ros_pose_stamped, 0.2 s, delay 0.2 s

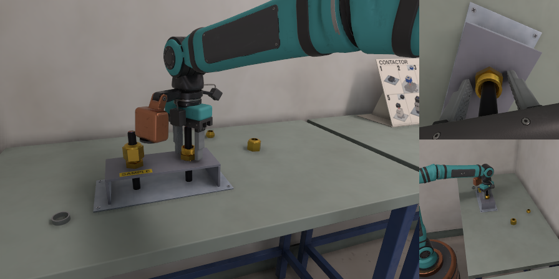R 553 297 85, 1 0 -100, -69 -73 0, 54. Camera -74 308 350, 93 -9 -35, -10 -100 1
pose: {position: {x: 0.5529, y: 0.2968, z: 0.0847}, orientation: {x: -0.929, y: 0.369, z: -0.003, w: 0.001}}
gripper: {position: 0.0544}

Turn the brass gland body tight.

pose: {position: {x: 0.5526, y: 0.2966, z: 0.0847}, orientation: {x: -1.000, y: -0.008, z: 0.001, w: 0.000}}
